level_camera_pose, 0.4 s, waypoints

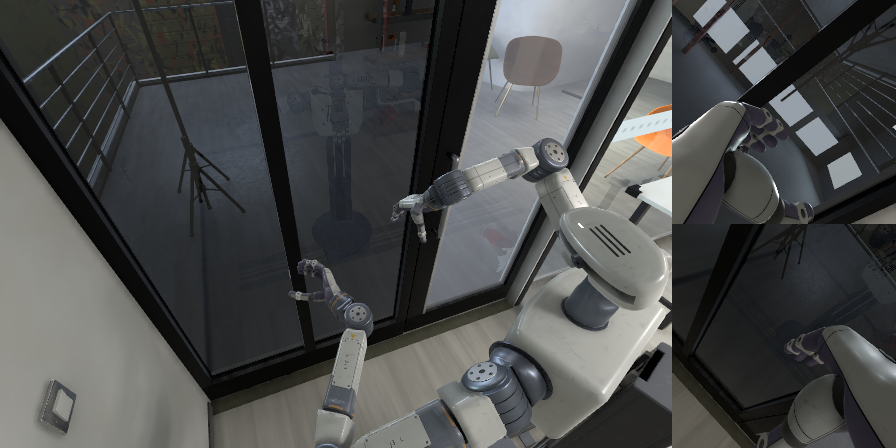R 191 657 724, 0 100 0, -60 0 80, 96, tips 15 -12 123, 21 106 124, 4 106 125, -13 107 122, -28 104 102. L -139 740 599, -98 0 21, -21 0 -98, 70, tips 15 -4 124, 21 -89 126, 4 -89 126, -12 -90 122, -27 -91 108. Base. Camera 1915, -3 66 75, 100 4 0
R548664431500600500440500580096t500500500i500500500m500500500r500500500l500500500 L465685400402500521479500402070t500500500i500500500m500500500r500500500l500500500 B500500500

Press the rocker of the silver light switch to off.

L466685400402500521479500402071 B533605599
